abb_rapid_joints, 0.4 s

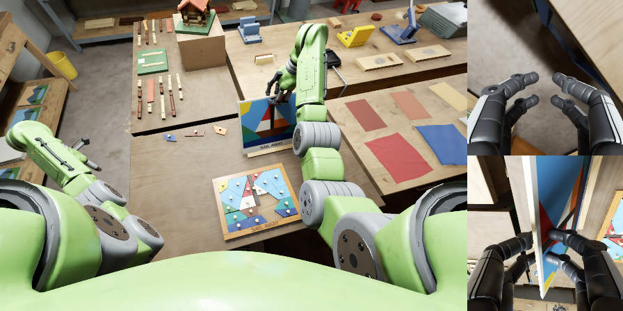R joints 3 36 38 40 138 146 -71, 654 -161 243, 3 26 -97, -96 -25 -10, 6, tips 18 -10 143, 18 12 144, -18 7 143, -18 -13 145. L joints 53 7 55 40 46 -128 54, 382 591 110, 0 0 -100, -49 -87 0, 17, tips 18 17 146, 18 -16 146, -18 -16 146, -18 16 146. Torso joints 819. Base. Head 0 62. Camera 99 3 786, 47 0 -88, 0 -100 0
T_ROB_R: MoveAbsJ [3.1,35.8,37.9,40.3,137.6,146.1,-70.6], vmax, fine, tool0;
T_ROB_R: g_MoveTo 6.2;
T_ROB_R: Set_thumb [18.4,-9.8,143.5];
T_ROB_R: Set_index [18.4,12.4,144.4];
T_ROB_R: Set_middle [-18.4,6.7,142.8];
T_ROB_R: Set_ring [-18.4,-13.3,145.2];
T_ROB_L: MoveAbsJ [52.7,7.3,54.9,40.3,46.1,-128.4,53.9], vmax, fine, tool0;
T_ROB_L: g_MoveTo 17.2;
T_ROB_L: Set_thumb [18.2,16.8,146.2];
T_ROB_L: Set_index [18.4,-16.4,146.2];
T_ROB_L: Set_middle [-18.4,-16.1,146.0];
T_ROB_L: Set_ring [-18.4,16.1,146.2];
Set_torso [818.9];
Set_base [0.0,0.0,0.0];
Set_head [0.3,62.0];

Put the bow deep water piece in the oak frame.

T_ROB_R: MoveAbsJ [3.1,35.7,40.6,39.2,135.8,148.7,-72.6], vmax, fine, tool0;
T_ROB_R: g_MoveTo 8.1;
T_ROB_R: Set_thumb [18.4,-10.8,143.5];
T_ROB_R: Set_index [18.4,13.4,144.4];
T_ROB_R: Set_middle [-18.4,7.7,142.8];
T_ROB_R: Set_ring [-18.4,-14.4,145.2];
T_ROB_L: MoveAbsJ [52.8,7.3,54.9,40.3,46.1,-128.4,53.8], vmax, fine, tool0;
T_ROB_L: g_MoveTo 17.3;
T_ROB_L: Set_thumb [18.2,16.6,146.2];
T_ROB_L: Set_middle [-18.4,-15.6,146.0];
T_ROB_L: Set_ring [-18.4,15.7,146.2];
Set_base [0.1,0.1,0.0];
Set_head [0.4,61.8];
